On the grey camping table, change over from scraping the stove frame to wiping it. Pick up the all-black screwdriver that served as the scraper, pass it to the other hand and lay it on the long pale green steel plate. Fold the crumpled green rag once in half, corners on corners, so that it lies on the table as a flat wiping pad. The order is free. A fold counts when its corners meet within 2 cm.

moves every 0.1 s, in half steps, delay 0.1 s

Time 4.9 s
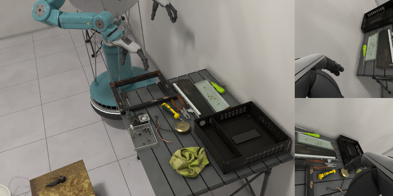C538 R467666523500600500590500457096t515488623i521606624m504606625e377614557 L503655608500600500410500543096t515512623i521394624m504394625e487635687

hold
R498498502500496500500t500506501i500494501m500494500 L502498496496500500500t500494501i500506501m500506500
R493496509500490500500t500511501i500489501m500488500 L507496489490500503500t500489501i500511501m500512500
R485492517500482500500t500511501i500488501m500488500 L512492479482498506500t500489501i500512501m500512500
R478488524500472498500t500512500i500489500m500488500 L517488468474496506500t500488500i500511500m500512500
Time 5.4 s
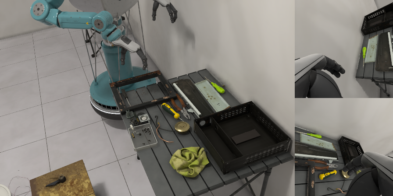C538 R466665524500600500593500463082t515498624i521595626m504596625e375611556 L504655606498600493410501543082t515502624i521405626m504405625e488635687

R474486528500466498500t500512500i500489500m500488500 L521486462467496509500t500488500i500511500m500512500
R472484530500464498500t500512500i500490500m500488500 L523486460465496509500t500488500i500510500m500512500
R475484532502464500500t500512500i500489500m500488500 L525486460465496509500t500493500i500506500m500507500
R475484532502464500500t500511500i500489500m500488500 L525488460465498509500t500490500i500505500
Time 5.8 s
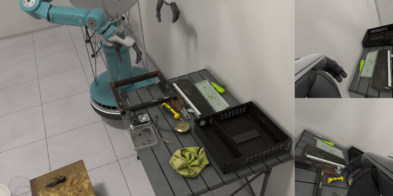C538 R461662530501600499599499484057t515511624i521583626m504582625e369603553 L508652597493596473408505540057t515489624i521417626m504417625e488635689

R473484532500464500500t500510500i500488500m500489500 L523488460465498509500t500499500i500502500m500502500
R473486532500464498500t500508500i500494500m500495500 L523488460464496507500t500497500i500504500m500504500e505500510
R474486530502464498500t500503500i500496500m500496500 L523486458464496507500t500490499i500508499m500505499
R474486530502464500500t500503500m500498500e489468493 L525488458465496509500t502475495i500517497m500509498
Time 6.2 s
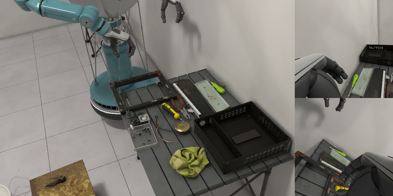C538 R455659537502600500599498514033t515523625i521571626m504571625e364589548 L513648587488584447407509536045t515482624i521423625m504422625e488635690

R478486526500468500500t500506499i500494499m500497499e489488507 L523488458465496509500t500497500i500503500m500502500
R484490519500478500500t500501500i500499500m500499500e491504515 L523488458463496509500t499510501i500494501m500498501
R491496509500488500500i500501500 L523488458465496509500
R496500504m500501500 L523490458465496509500
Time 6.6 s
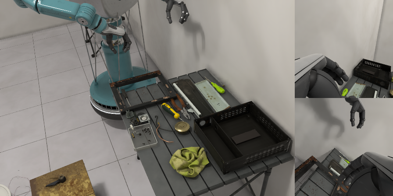C538 R451657541503600501595497530028t515525624i521568625m504569625e363588550 L517646578485569429406511531039t515479624i521426625m504424625e488635690

R498500500500498500500 L519492464470496507500
L512494475478498506500
R500500500 L507496487488498503500
L504498496
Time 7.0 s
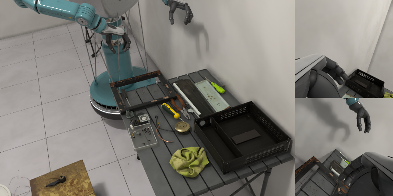C538 R451657542503600500595497531030t515524625i521569626m504569625e362588550 L520643571483554417405512527046t515484624i521423625m504423625e486635687

L500500500498500500500
L500500500
hold
hold
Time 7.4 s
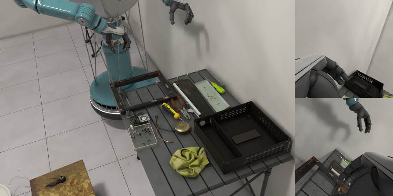C538 R451657542503600501595497531030t515524625i521569626m504569625e362588550 L521643571483552417404512527046t515484624i521423625m504423625e486635687

R500508500e502510502 L500508500e504506500
R500520500e502524506 L500520498e504518500
R500532500502500502500e503538510 L500534500e502534500
R500540500e505546510 L500542500e500544498
R500550500e505548510 L500552500e498548500
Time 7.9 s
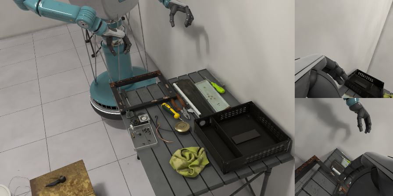C538 R451661542502600501595498531030t515524625i521569626m504569625e363592551 L521647571483552417404512527046t515484624i521423625m504423625e486639687

R500554500e505546510 L502554500e498548498
R500552500e505544510 L500552500500500502500e500548498
R500546500e505542510 L500546500e500548498
R500542500e505540510 L500544500e500546498
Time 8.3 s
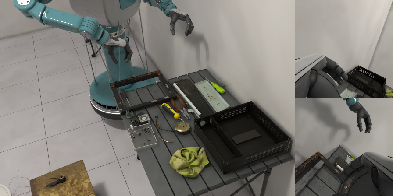C538 R451672542502600502595498531030t515524625i521569626m504569625e364602553 L521658571483553417404511527046t515484624i521423625m504423625e486649687

R500542500e505540508 L500544500e500546500
R500544500e507540507 L500544500e502546500
R500542500e507538507 L500542500e502546500
R500542500e505536508 L500540500e500546498
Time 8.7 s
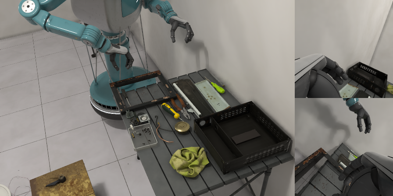C538 R451681542502600501595498531030t515524625i521569626m504569625e365610555 L521668571483553417404511527046t515484624i521423625m504423625e486659687

R500542500e507536507 L500542500e500546498
R500544500e507538509 L500544500e500546500
R500542500e507538509 L500542500e500546500
R500544500e507538509 L500542500e500546500
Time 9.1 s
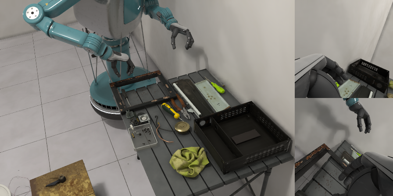C538 R451691542502600501595498531030t515524625i521569626m504569625e367620557 L521678571483553417404511527046t515484624i521423625m504423625e486671687

R500544500e507538511 L500542500e500546498
R500542500e507538511 L498542500e500546498
R500536500e507534513 L498536500500500498500e500546498
R500528500e505530516 L500526500e502544498
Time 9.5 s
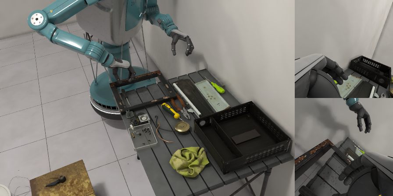C538 R451700542502600501595498531030t515524625i521569626m504569625e368628560 L521687571483553417404511527046t515484624i521423625m504423625e486681686

R500518500e503520512 L500514500e502528498
R500506500498500498500 L500504498
hold
R500502500500500500500 L500502500
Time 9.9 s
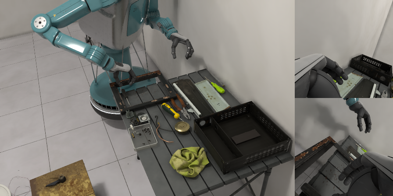C538 R451702542503600501595497531030t515524625i521569626m504569625e369630562 L521689571483553417404512527046t515484624i521423625m504423625e486684686

hold
hold
R500514500
R500532498
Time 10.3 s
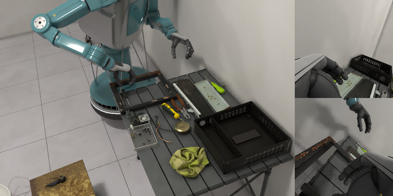C538 R451703542503600501595497531030t515524625i521569626m504569625e369630561 L521689571483553417404512527046t515484624i521423625m504423625e486684686

R500554498
R502566498
R502560498
R500546500
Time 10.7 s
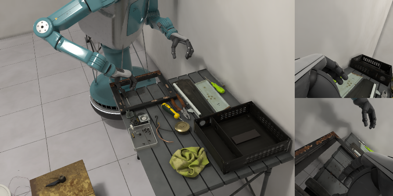C538 R451714541503600501595497531030t515524625i521569626m504569625e372637560 L521689571483553417404512527046t515484624i521423625m504423625e486684686

R502534502
R506526501
R508516501
R504510502
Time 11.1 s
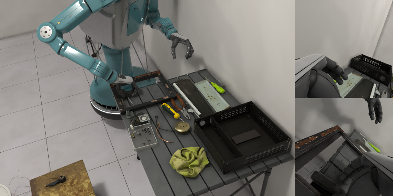C538 R452721541503600501595497531031t515524625i521569626m504569625e373640560 L521689571483553417404512527046t515484624i521423625m504423625e486684686

R502508502t500501500
Rt500502500
Rt500503500
hold
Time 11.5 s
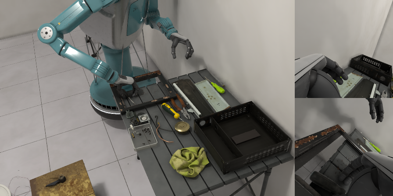C538 R452721542502600500595498531032t515522625i521569626m504569625e374640559 L521689571483553417404512527046t515484624i521423625m504423625e486684686

hold
Rt500507500i500495500m500496501
hold
Ri500494500m500495500
Rt500508499i500494500m500494499
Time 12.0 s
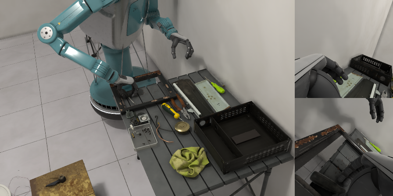C538 R452721542502600500595498531027t515523625i521564626m504565626e373640559 L521689571483553417404512527046t515484624i521423625m504423625e486684686

R502508500502500498500t500509499i500494500m500494500
Ri500494500m500495500
Rt500509499i500494500m500495500
Rt500510499i500494500m500494500
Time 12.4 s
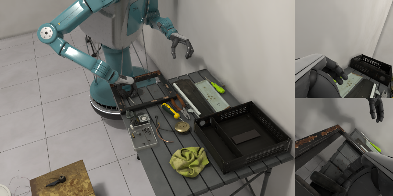C538 R452721542501600501595499532019t515524625i521558626m504560626e374640559 L521689571483553417404512527046t515484624i521423625m504423625e486684686

Rt500506498i500498499m500499499
Rt501512497i500495497m500499498
Rt501518495i499492496m500497497
Rt501522494i499490496m500496498
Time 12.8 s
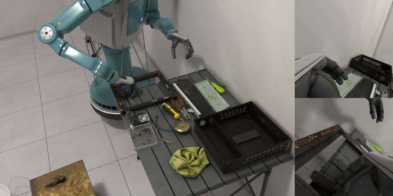C538 R452721541501600501595499532016t515525625i521555625m504557624e374640559 L521689571483553417404512527046t515484624i521423625m504423625e486684686

Ri499491497
hold
hold
R502494502
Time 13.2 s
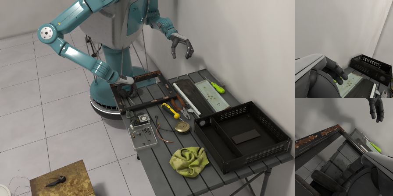C538 R452721541501600501595498532015t515526625i521556625m504557624e374640559 L521689571483553417404512527046t515484624i521423625m504423625e486684686

R502480502
R500454500
R502436500i499489495m501495498
R510434501t501516496i499490496m500496499
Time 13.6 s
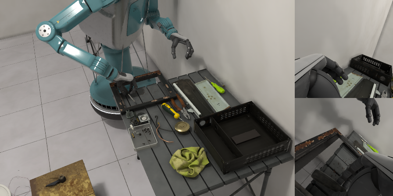C538 R453715542502600501595497531015t515527624i521556626m504558625e372638559 L521689571483553417404512527046t515484624i521423625m504423625e486684686

R522442502500502498500t501517496i500489496
R537454505501512490500t501516496i500490496
R551466506502520480500t501513497i500491497
R563478507504526474500
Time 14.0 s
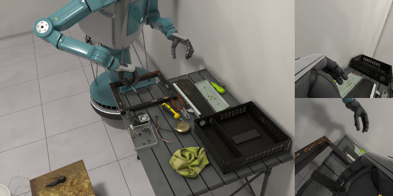C538 R460702542510600501597490524015t515528625i522556625m504558625e371636561 L521689571483553417404512527046t515484624i521423625m504423625e486684686

R573486508504528474500
R577490510502528474500
R577492510502526474500t502515496i499490496
R577492510502526474500t502517496m501495498
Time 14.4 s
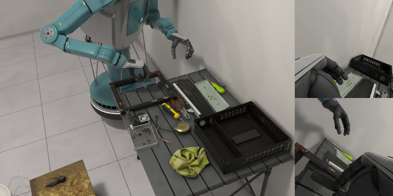C538 R474700544526597500596474507015t515527625i522556626m504558625e374645566 L521689571483553417404512527046t515484624i521423625m504423625e486684686

R579490509502526476500t502518495i498488496
R579488509504526476500e559580575
R577490510504526474500e565572579
R577492510502528474500t502516496i500490496m500496498e564556569
